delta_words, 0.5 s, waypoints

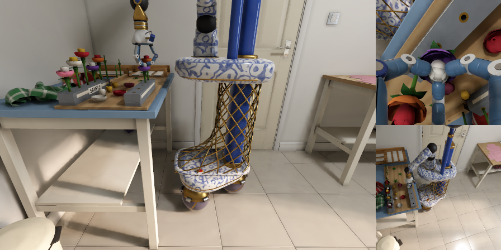R -203 81 892, 0 100 -1, -98 -1 -17, 20, tips 0 -18 131, 15 9 131, -16 9 131. Base. Camera 1015, 0 39 92, 100 -1 0

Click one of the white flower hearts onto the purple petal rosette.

R right 1 up 6 near 1 tipaway 0 close 15t500520486i475486477m526485477
